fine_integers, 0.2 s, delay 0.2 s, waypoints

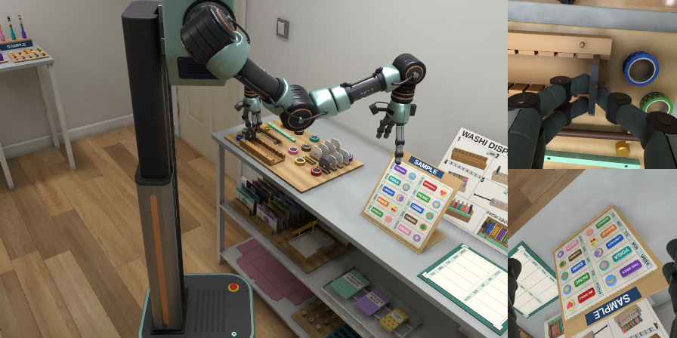R 594 -113 306, 0 0 -100, 0 100 0, 126, tips 0 -75 146, 12 74 147, -12 74 147. L 214 402 85, 2 -2 -100, -58 82 -3, 0, tips 0 9 145, 12 -8 146, -12 -8 146. Base. Camera 115 -1217 943, 6 84 -55, 100 -5 4
59385,-11271,30640,-1,-31395,28,12610,0,-7488,14559,1151,7362,14674,-1151,7362,14674,21399,40176,8519,-9493,29783,-344,48,0,947,14489,1152,-804,14625,-1152,-818,14627,0,0,0

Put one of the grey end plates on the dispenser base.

59412,-11314,30624,2,-31403,6,12610,0,-7487,14559,1151,7360,14675,-1151,7360,14675,21387,40169,7819,-9463,29692,-358,912,0,1345,14482,1152,-1290,14572,-1152,-1228,14618,42,36,-2
